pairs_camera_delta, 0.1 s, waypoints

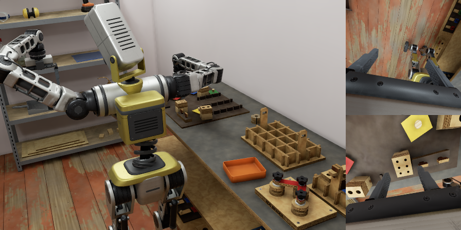R 46 -120 2086, 6 91 40, 35 36 -86, 63. L -569 -137 1594, 5 91 41, 92 -21 34, 110. Base. Camera 1713, -6 -91 -41

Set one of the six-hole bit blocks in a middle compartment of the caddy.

R: position x=+0 y=+10 z=+5 rotation rx=+0.3 ry=+0.1 rz=+0.1 | L: position x=+0 y=+0 z=+0 | base forward=+0 left=+0 turn_left=+0.0
